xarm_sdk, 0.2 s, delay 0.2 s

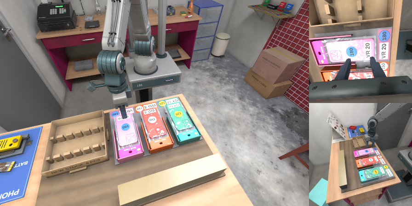R 477 -188 123, 5 0 -100, -100 -3 -5, 47. Base. Camera 899 -163 595, -67 18 -73, 26 96 -1
arm.set_servo_cartesian([476.7, -187.7, 122.9, -177.2, 0.1, -88.4])
arm.set_gripper_position(360)
base.move(0.0, 0.0, 0.0)

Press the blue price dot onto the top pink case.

arm.set_servo_cartesian([413.5, -176.1, 195.9, -171.4, 0.1, -88.3])
arm.set_gripper_position(465)
